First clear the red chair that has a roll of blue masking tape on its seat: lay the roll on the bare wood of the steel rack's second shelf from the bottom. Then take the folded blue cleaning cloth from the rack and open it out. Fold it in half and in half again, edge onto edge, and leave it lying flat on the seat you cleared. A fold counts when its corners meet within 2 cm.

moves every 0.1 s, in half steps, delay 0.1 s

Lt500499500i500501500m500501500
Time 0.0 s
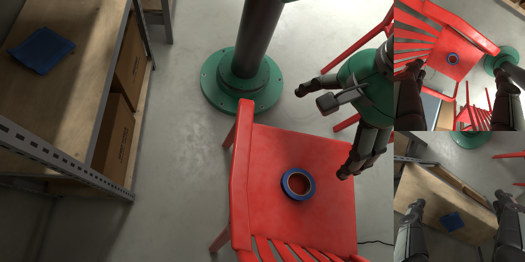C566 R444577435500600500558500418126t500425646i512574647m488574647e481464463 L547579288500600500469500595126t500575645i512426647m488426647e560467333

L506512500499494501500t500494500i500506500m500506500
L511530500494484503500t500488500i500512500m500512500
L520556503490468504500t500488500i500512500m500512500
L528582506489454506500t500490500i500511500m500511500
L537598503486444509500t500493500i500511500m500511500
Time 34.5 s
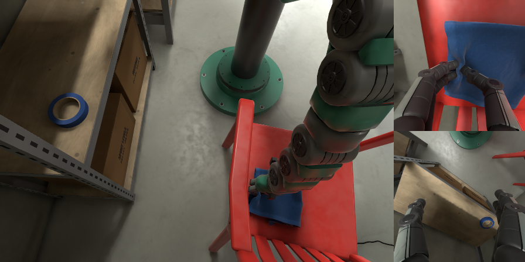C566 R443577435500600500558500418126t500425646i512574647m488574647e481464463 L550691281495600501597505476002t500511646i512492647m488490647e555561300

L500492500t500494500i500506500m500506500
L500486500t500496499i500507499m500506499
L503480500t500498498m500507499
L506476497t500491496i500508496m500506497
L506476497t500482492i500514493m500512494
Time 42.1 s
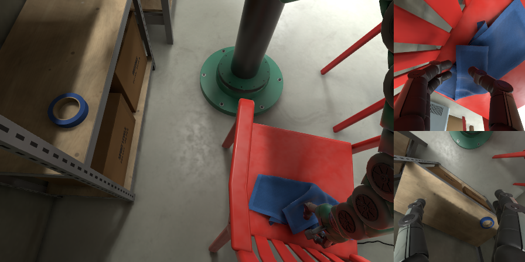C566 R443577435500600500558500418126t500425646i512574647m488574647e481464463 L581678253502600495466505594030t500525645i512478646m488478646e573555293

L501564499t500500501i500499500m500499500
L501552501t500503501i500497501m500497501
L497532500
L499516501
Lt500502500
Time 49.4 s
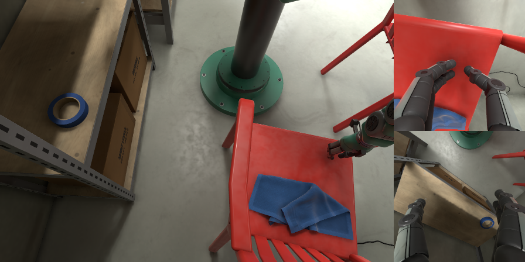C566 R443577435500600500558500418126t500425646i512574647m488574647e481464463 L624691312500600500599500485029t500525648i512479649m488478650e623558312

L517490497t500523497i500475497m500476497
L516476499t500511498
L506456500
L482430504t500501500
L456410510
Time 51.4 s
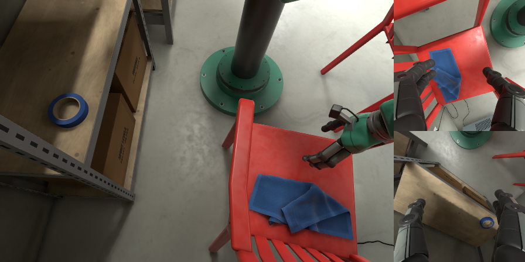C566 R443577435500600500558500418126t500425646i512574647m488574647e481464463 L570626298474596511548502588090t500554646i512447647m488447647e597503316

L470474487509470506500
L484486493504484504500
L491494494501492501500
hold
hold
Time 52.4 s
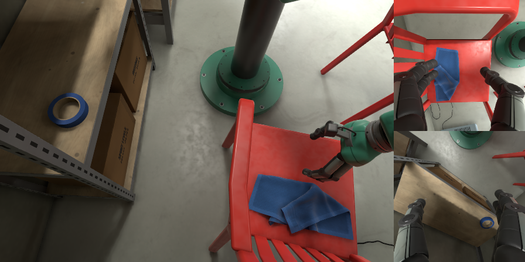C566 R443577435500600500558500418126t500425646i512574647m488574647e481464463 L567628291472595510526498597076t500547646i512454647m488453647e595504314

L535598408501456479500i500512500m500511500
L535604405503456477500t500496500i500512500m500512500
L535602405503456477500t500495500i500512500m500512500
L532600405500456477500t500490500i500511500m500513500
L532596414499458479500t500488500i500505500m500506500
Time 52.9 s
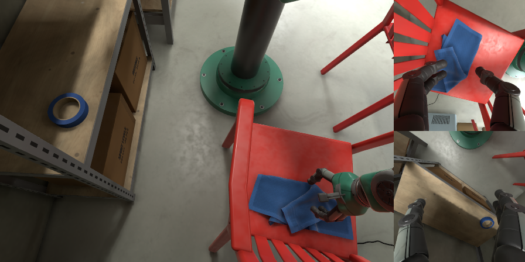C566 R443577435500600500558500418126t500425646i512574647m488574647e481464463 L576653268487599507488492599051t500538646i512471647m488470647e585527297

L529596422499462482500t500488500i500504500m500506500
L521596442500472486500t500496499i500505499m500505499
L513596462499482490500t500499500i500501500m500502500
L507592482t500497499i500502499m500502499
L503586494t500489497i500506498m500507498
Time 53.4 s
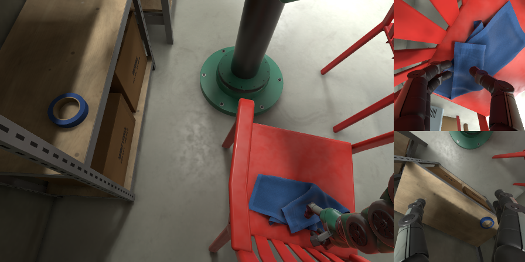C566 R443577435500600500558500418126t500425646i512574647m488574647e481464463 L582677253498600507463493593033t500528645i512477646m488477647e581555287

L501572501t500497500i500499500m500499500
L500556500i500498501
L501532499497498500500m500496501
L501516501
hold
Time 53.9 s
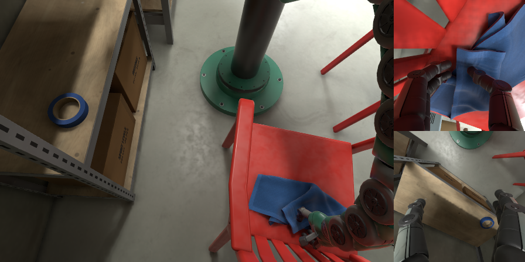C566 R443577435500600500558500418126t500425646i512574647m488574647e481464463 L582692252498600505462494592029t500524645i512477647m488477647e581572287

hold
L499500504t500500501i500501500m500501500
L497500506t500496500i500505500m500505500
L497502506t500495500
L497502506t500495500i500505500m500505500
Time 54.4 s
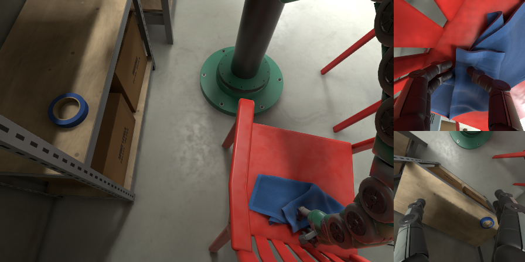C566 R443577435500600500558500418126t500425646i512574647m488574647e481464463 L582692253498600505462494592023t500520645i512480647m488480647e580571288

L497500506t500495500i500505500m500505500
L497500506t500496500i500505500m500505500
L497502506t500496500i500505500m500505500
L497502506t500496500i500505500m500505500
L496502507t500496500i500505500m500505500
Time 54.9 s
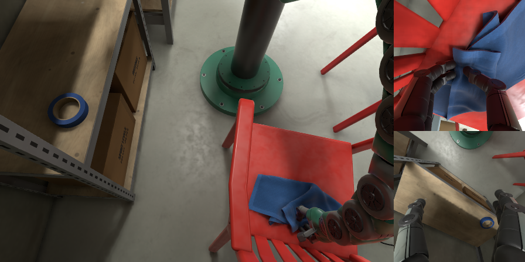C566 R443577435500600500558500418126t500425646i512574647m488574647e481464463 L581692255498600505462495592010t500514645i512487647m488487647e580570288

L496500507t500496500i500505500m500505500
Lt500496500i500506500m500505500
L500500503t500496501i500506500m500506500
L501498501t500496501i500506500m500506500
L501494501t500495500i500507499m500506499
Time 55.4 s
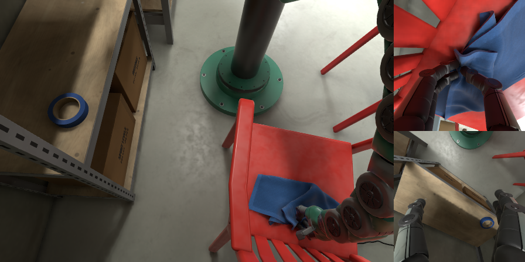C566 R443577435500600500558500418126t500425646i512574647m488574647e481464463 L581691256498600505462495592001t500510646i512492648m488492647e580570288

L500486503t500497499i500504499m500503499
L500480503t500488494i500511495m500510495
L503474503t500479489i500517491m500517492
L504474501t500474485i500522488m500521489
L503480503i500521489
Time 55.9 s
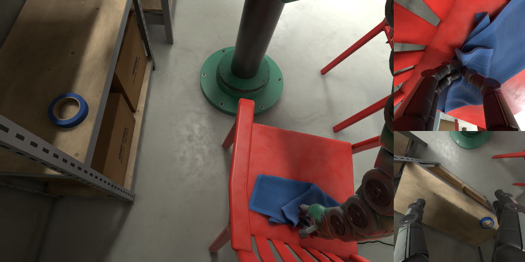C566 R443577435500600500558500418126t500425646i512574647m488574647e481464463 L581687257498600505462495592000t500509646i512494648m488494647e580565288

L501488504
hold
hold
hold
hold
L509482511500512500500
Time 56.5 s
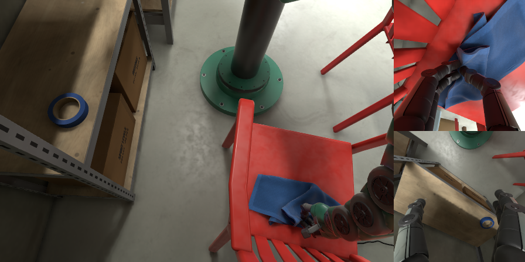C566 R443577435500600500558500418126t500425646i512574647m488574647e481464463 L582685257498600505462495592000t500509646i512494648m488495647e580562288

L517462523500524500500
L528452537500540500500
L538454544499554501500
L543466556499562501500
L544470555499564501500
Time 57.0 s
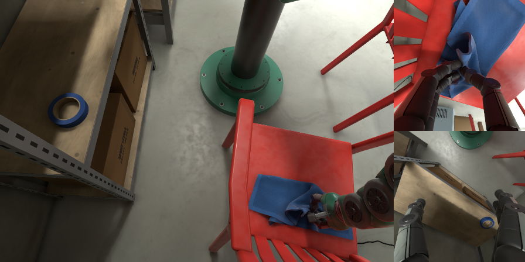C566 R443577435500600500558500418126t500425646i512574647m488574647e481464463 L587677264499600505487495599000t500509646i512494647m488495647e585551291

L543482556500564500500
L541488558501562501500
L543494554500562500500
L543500556500564500500
L543506559500564500500
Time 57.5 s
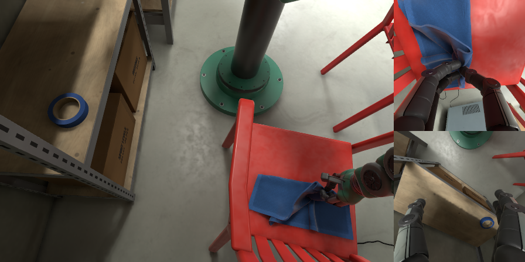C566 R443577435500600500558500418126t500425646i512574647m488574647e481464463 L598672278500600503541497591000t500508646i512495647m488495647e595543297

L543508556499564501500
L543512559501562501500
L543514554499562501500
L543520556500562500500
L541526558500564500500
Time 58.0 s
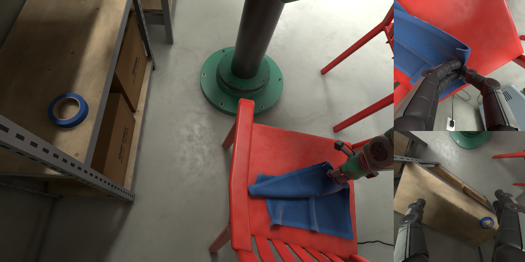C566 R443577435500600500558500418126t500425646i512574647m488574647e481464463 L609674293501600502584498555000t500508646i512495647m488495647e607543304

L544532555500564500500
L544538555499562501500
L537544551499554501500
L530548544499546501500
L523548534500534500500
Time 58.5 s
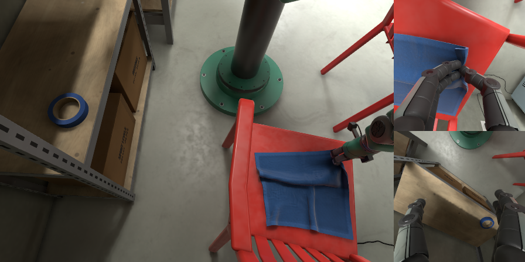C566 R443577435500600500558500418126t500425646i512574647m488574647e481464463 L619683307501600500600499504000t500508646i512495647m488495647e619550310

L516542521500524500500
L509524511500512500500
hold
hold
L500500500
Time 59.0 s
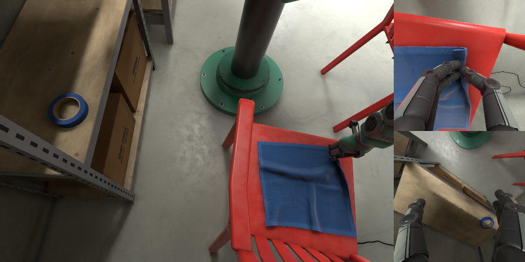C566 R443577435500600500558500418126t500425646i512574647m488574647e481464463 L623691312500600500599500485000t500508646i512495647m488495647e623558311

hold
Li500519490m500519490
L503498500t500491495i500504497m500504497
L506496500t500522502i500479502m500475502
L507496499t500543500i500454500m500460501
L507496499t500545500i500455499m500454499
L511494497i500471498m500470498
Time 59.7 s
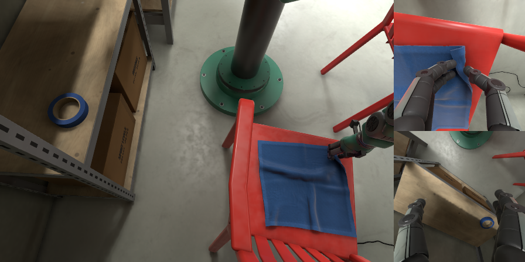C566 R443577435500600500558500418126t500425646i512574647m488574647e481464463 L624691312500600500599500485049t500535648i512468649m488469649e624558312

L516488499t500512498i500486498
L514474497
L506456497
L483430503
L458410511
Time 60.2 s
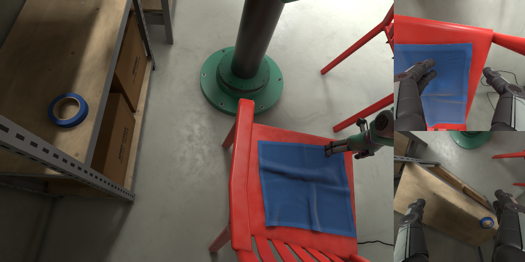C566 R443577435500600500558500418126t500425646i512574647m488574647e481464463 L626684311500600500599500485089t500554645i512447647m488448647e625549314

L434400516
L418398514501494501500
L411402502504478504500
L409410492510462507500
L416422476513450510500e472428506
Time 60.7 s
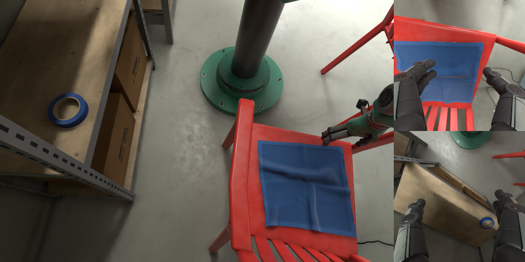C566 R443577435500600500558500418126t500425646i512574647m488574647e481464463 L608659314500600501600500495090t500554645i512447647m488448647e608524316

L424436469516442510500e480446500
L428440462516438513500e483456497
L431442465516436510500e483460497
L431444468516436510500e480462497
L432444466516436510500e480464497
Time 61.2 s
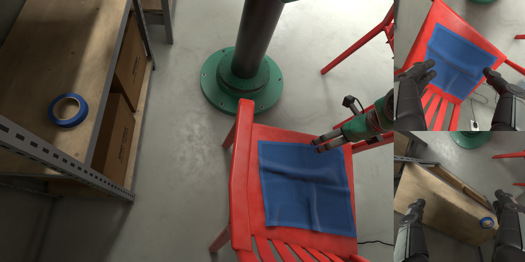C566 R443577435500600500558500418126t500425646i512574647m488574647e481464463 L589642307489599510589505546090t500554645i512447647m488448647e602511316

L432442463514438511500e480464497
L431444468514438511500
L435446469513440510500
L441450469511444508500
L455460478510456507500
